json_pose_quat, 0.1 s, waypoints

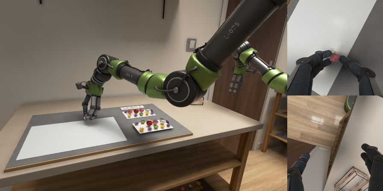R 559 -247 124, -1 0 -100, -42 91 0, 123, tips 0 -71 145, 12 70 146, -12 70 146. L 563 588 47, -25 28 -93, 90 42 -12, 17, tips 0 18 146, 12 -17 147, -12 -16 147. Base. Camera -140 607 337, 90 -35 -28, -35 -94 4
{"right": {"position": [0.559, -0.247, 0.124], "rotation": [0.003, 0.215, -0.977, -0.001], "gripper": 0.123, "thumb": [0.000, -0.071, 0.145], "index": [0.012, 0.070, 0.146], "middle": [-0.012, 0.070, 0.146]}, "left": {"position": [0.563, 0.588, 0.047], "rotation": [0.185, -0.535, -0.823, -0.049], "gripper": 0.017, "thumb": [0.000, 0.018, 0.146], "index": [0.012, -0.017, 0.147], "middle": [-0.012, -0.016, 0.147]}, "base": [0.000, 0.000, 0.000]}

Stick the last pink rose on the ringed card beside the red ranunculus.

{"right": {"position": [0.558, -0.247, 0.124], "rotation": [0.001, 0.210, -0.978, -0.002], "gripper": 0.124, "index": [0.012, 0.070, 0.147], "middle": [-0.012, 0.070, 0.147]}, "left": {"position": [0.563, 0.588, 0.048], "rotation": [0.185, -0.535, -0.823, -0.048], "gripper": 0.002, "thumb": [0.000, 0.015, 0.144], "index": [0.012, -0.013, 0.146], "middle": [-0.012, -0.013, 0.146]}, "base": [0.000, 0.001, -0.001]}
